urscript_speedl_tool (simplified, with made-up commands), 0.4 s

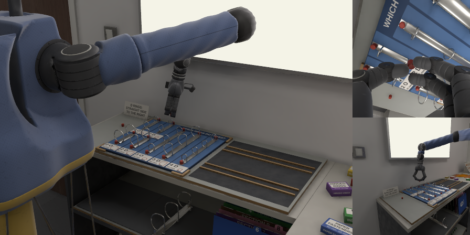R -35 701 1833, -21 98 2, -12 0 -99, 2, tips 0 -15 159, 15 12 162, -15 6 159. Base. Camera 1599, 0 36 93, 100 1 0

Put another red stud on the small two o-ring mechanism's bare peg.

speedl(in_tool([-0.199, -0.045, 0.034, -0.15, 0.01, -0.68]), a=5)
rq_move(255)
set_thumb([0.000, 0.000, 0.000])
set_index([0.000, 0.000, 0.000])
set_middle([0.000, 0.000, 0.000])
set_base([0.000, 0.000, 0.000])
